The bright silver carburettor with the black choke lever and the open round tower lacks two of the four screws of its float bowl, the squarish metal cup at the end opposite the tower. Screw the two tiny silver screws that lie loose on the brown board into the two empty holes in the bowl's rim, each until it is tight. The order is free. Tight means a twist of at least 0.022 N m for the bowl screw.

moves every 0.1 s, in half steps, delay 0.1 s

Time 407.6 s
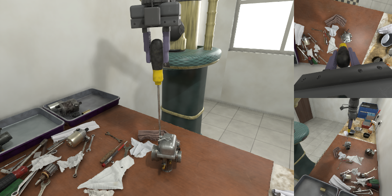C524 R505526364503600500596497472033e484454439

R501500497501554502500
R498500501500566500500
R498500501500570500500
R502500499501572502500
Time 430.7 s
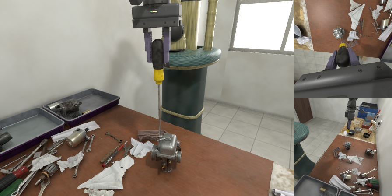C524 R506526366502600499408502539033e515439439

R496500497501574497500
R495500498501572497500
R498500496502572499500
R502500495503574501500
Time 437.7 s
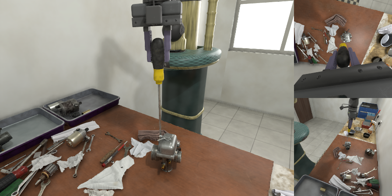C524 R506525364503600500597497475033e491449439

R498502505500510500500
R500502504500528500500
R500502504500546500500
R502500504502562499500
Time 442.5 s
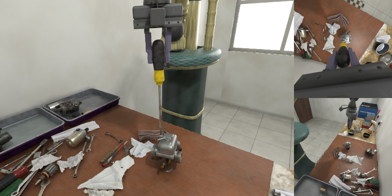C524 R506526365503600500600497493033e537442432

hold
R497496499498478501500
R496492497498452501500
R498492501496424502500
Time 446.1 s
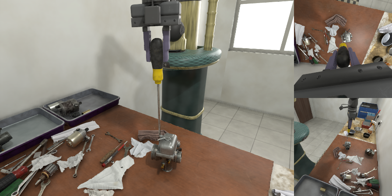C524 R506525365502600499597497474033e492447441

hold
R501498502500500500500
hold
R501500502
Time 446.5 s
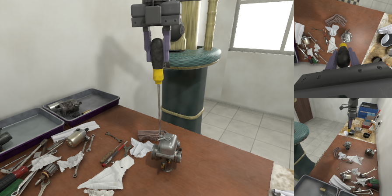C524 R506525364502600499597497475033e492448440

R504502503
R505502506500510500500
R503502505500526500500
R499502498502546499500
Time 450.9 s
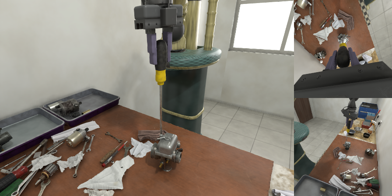C524 R507526365503600500587498550033e534441433

R496502502500570500500
R502500499501564502500
R502500499501540502500
R501500497
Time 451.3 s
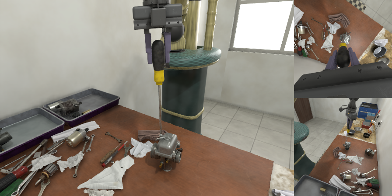C524 R506526365503600499600497498033e537442432

R497500499500502500500
R499500498
hold
R501500502498496501500
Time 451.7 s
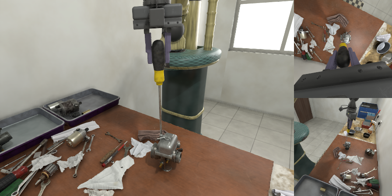C524 R506526365503600500600497492033e537442432

R503496501498480501500
R502490499498456501500
R502490499498428501500
R503494505496406502500
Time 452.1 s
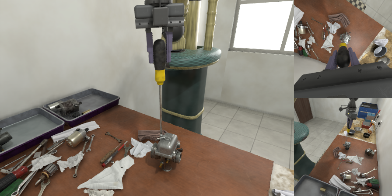C524 R507526365502600499600498509033e537442433

R503498505496396502500
R501498502498394501500
R501498502498394501500
R501498502498392501500
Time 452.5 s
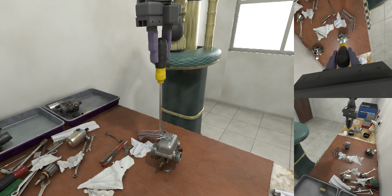C524 R507525365502600499566499575033e532439435

R502498508496392502500
R501498506496394502500
R497498504498394501500
R498498505498394501500
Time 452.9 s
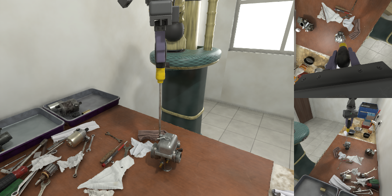C524 R507525366502600498491502600033e526438438

R499498507496392502500
R495500504496394502500
R491500500498394501500
R496498497499394503500
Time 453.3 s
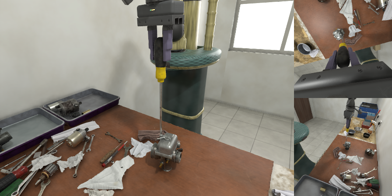C524 R507525367503600498421503562033e520437440

R499498503497394504500
R497500504496392502500
R496498500498392501500
R495498498498394501500
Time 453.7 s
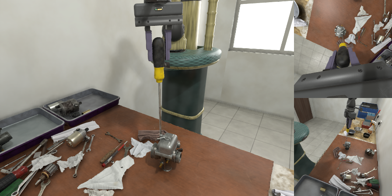C524 R506525367502600499401502484033e514438441

R499500498496394502500
R499498498496394502500
R500498500496394502500
R499500494498392501500
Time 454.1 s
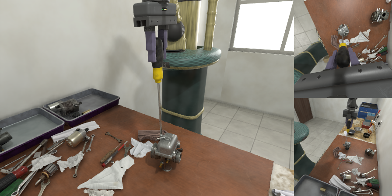C524 R506525367503600499435501424033e507439441

R504498498497394504500
R501498497496394502500
R502500495498394501500
R504498494498394501500
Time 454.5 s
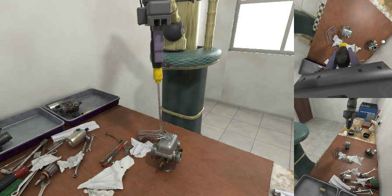C524 R505525366502600499521498402033e501442441

R505498497496394502500
R506498499496396502500
R504500498498414501500
R503500501498436501500
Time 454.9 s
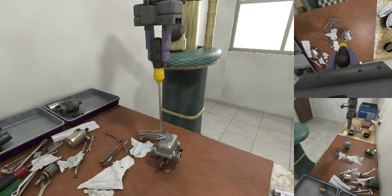C524 R506525365502600499585497448033e495445441

R504500503498466501500
R502498504
R498498501
R498498501500500500500
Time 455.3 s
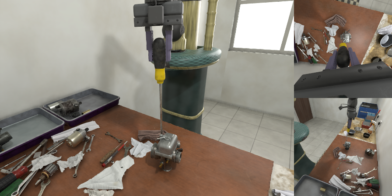C524 R507525365502600499597498475033e493446441

hold
R504498503500500500507
R504498503
R496502502
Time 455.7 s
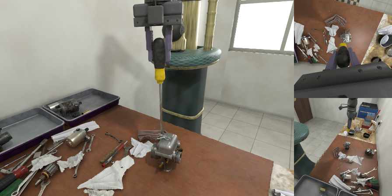C524 R507525365502600499597498476033e493446441

R494506501
R496506502500500500507
hold
R502500499
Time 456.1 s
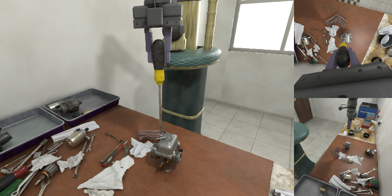C524 R506526365502600499597498475033e493447441

R502500499
R501502502
R501502502
hold
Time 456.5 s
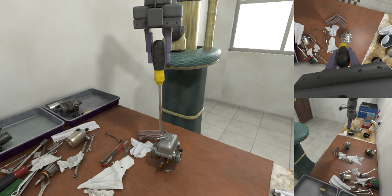C524 R507527365502600499597498476033e493447440

R504500503
R502500504
R504500505
R505500506
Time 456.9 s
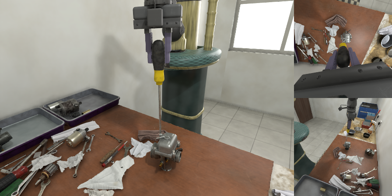C524 R506527366502600499597498475033e492446441

R503500505
R503500505
R501500506
hold
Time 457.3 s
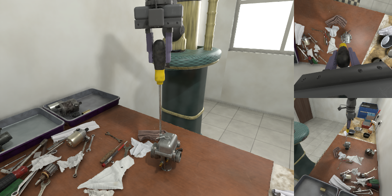C524 R507527367502600499597498476033e493445442

hold
hold
hold
R496500497502500499490
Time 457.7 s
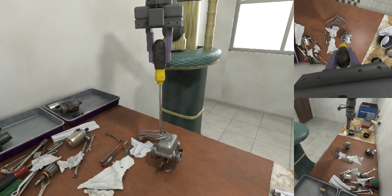C524 R507526367502600499597498476033e493445442

hold
R503500501
R503500501
hold
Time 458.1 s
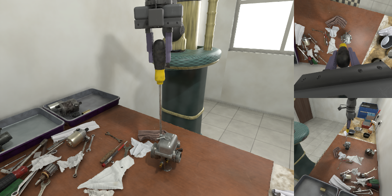C524 R507526367502600499597498476033e493446442

hold
hold
R498500501
hold
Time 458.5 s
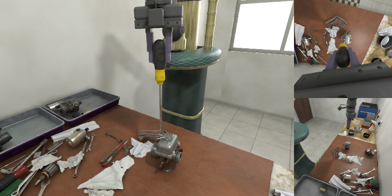C524 R507526367502600499597498476033e493446442

hold
hold
R499496503498500501500
R500492504
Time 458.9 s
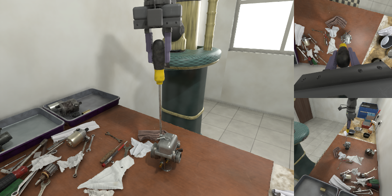C524 R507526367503600500597497475033e492446441

R504492503
hold
hold
hold
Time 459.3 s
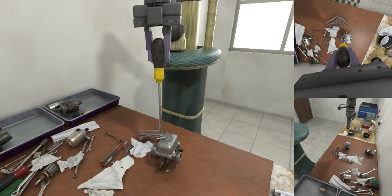C524 R507526367503600499597497476033e492445443

hold
hold
R498498501
R496498502
R496498502
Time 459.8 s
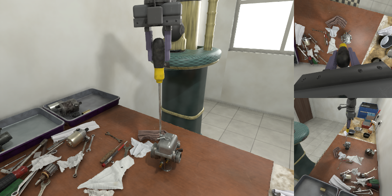C524 R507526367503600499597497476033e492445442

hold
hold
hold
R503500501
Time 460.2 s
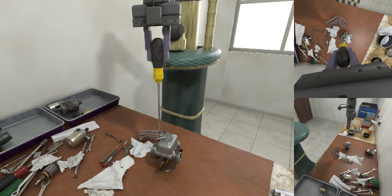C524 R506526367503600499597497476033e492445443

R508500503
R504502500500512500500
R497504499500530500500
R495504498502548499500
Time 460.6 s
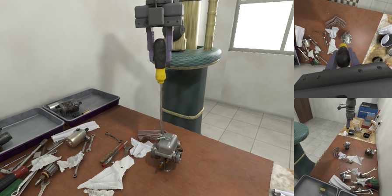C524 R507526367503600499595497469033e493445442

R498500501502564499500
R498502501502572499500
R498502501502572499500
R501502502502572499500
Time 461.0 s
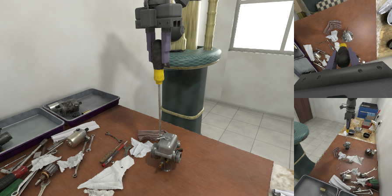C524 R506527367503600499569497428033e496443442

R504502498503574501500
R504502498503574501500
R501500497502574499500
R502500499500572500500
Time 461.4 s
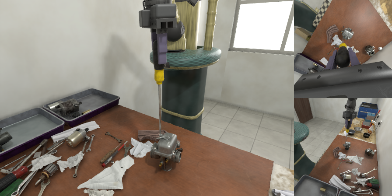C524 R507527367502600500520499402033e501441441

R501500502500574500500
R498500501502574499500
R500500500502574499500
R499500498502572499500
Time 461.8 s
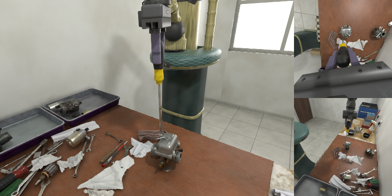C524 R506527367503600499464500407033e506440442

R499500498502572499500
R497500499502574499500
R501500497503574501500
R501500497503574501500
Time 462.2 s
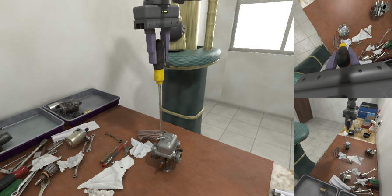C524 R507527367503600499420502440033e510439441

R499500503500574500500
R496500502500574500500
R495500504500574500500
R500500500503572501500
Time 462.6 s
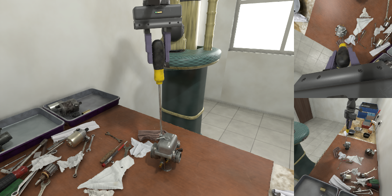C524 R506527367503600499400503492033e514438440

R502500499503572501500
R496500502502574499500
R495500498502574499500
R498500496503574501500
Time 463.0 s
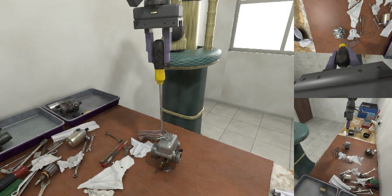C524 R506527367503600499412503547033e518438439

R500500500503574501500
R497500504502574499500
R499500507500574500500
R503500505501574502500
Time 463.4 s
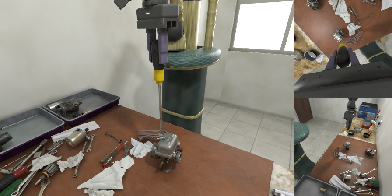C524 R506527367504600499450503587033e522438438

R504500498503572501500
R503500496504572500500
R499502498504572498500
R502502499502574499500
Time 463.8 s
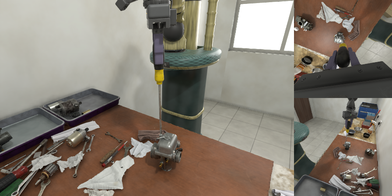C524 R506527367503600499504501600033e526438437

R501502502502574499500
R500500500502574499500
R500500500502574499500
R500500500502574499500
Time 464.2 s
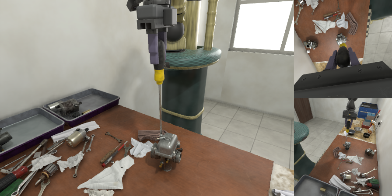C524 R506527367503600499557499582033e530439436

R502500499503574501500
R502500499503574501500
R500500504500574500500
R499500503500572500500
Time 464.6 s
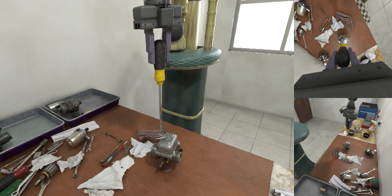C524 R507527367503600499592498539033e534440435

R497500499502566499500
R501500497503556501500
R500500500501530502500
hold
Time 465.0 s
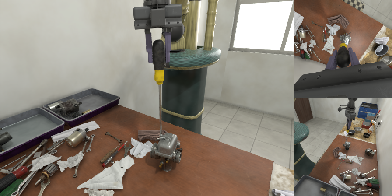C524 R507527367503600499600497494033e538441434

hold
R499500498501500502500
hold
hold
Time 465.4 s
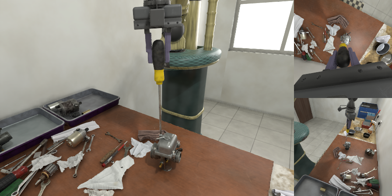C524 R507527367503600499600497493033e538441434

R496496502498476501500
R496490500498448501500
R501490502497420504500
R500496504496398502500
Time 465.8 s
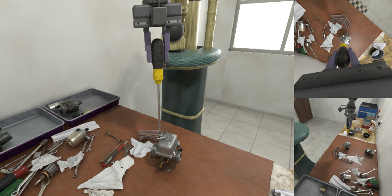C524 R506526367503600499598498520033e536440434

R503496507496388502500
R499498503496386502500
R496500495498386501500
R496498495498386501500
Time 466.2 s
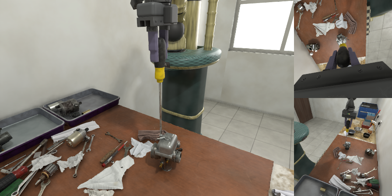C524 R507526368502600499550500587033e531438437

R498498501496386502500
R501498502496386502500
R500498500498386501500
R499498498498384501500
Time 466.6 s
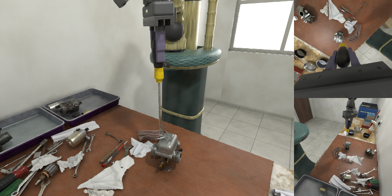C524 R506525367502600499466502594033e525437438

R500500500498384501500
R502500504496386502500
R503498501496386502500
R501498502496386502500
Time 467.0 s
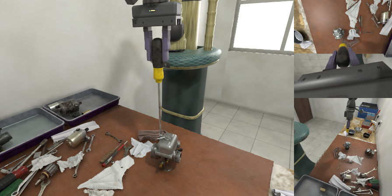C524 R506526367502600499406503534033e518437440

R499500498498386501500
R499500498498388501500
R501498502496386502500
R501498502496386502500
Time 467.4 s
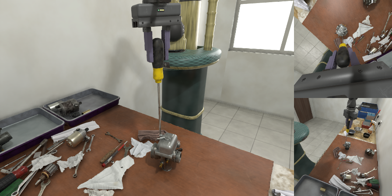C524 R506526367503600499414502450033e512438440

R501498502496386502500
R500498500496386502500
R499500503496386502500
R499498503496386502500
